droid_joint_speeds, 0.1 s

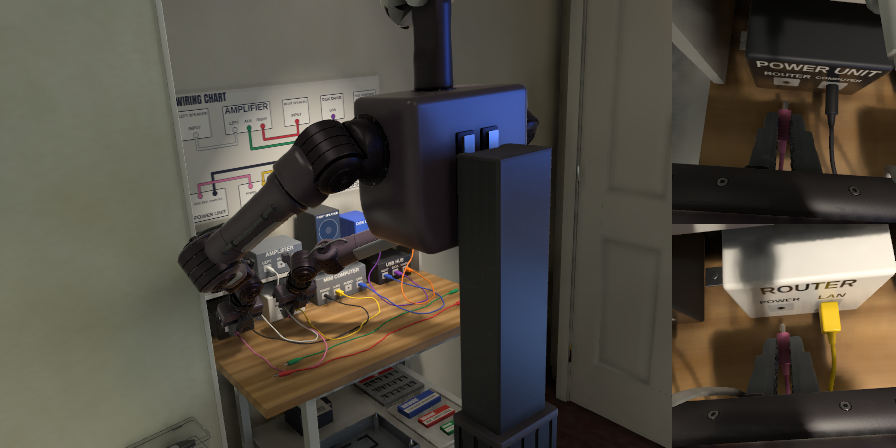R joints 38 -4 -63 48 -2 -53 65, 618 57 890, 56 0 -83, 0 -100 0, 10. L joints 40 39 -69 73 -23 -36 87, 617 222 890, 56 0 -83, -1 -100 0, 10. Torso joints 915. Base. Camera -714 736 1565, 81 -52 -27, -56 -82 -7

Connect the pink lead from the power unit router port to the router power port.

[0.09, -0.10, 0.07, -0.24, -0.05, 0.10, -0.03, 1.00, 0.07, -0.08, 0.04, -0.17, -0.06, 0.06, -0.04, 1.00, 0.000, 0.000, 0.000, 0.00]
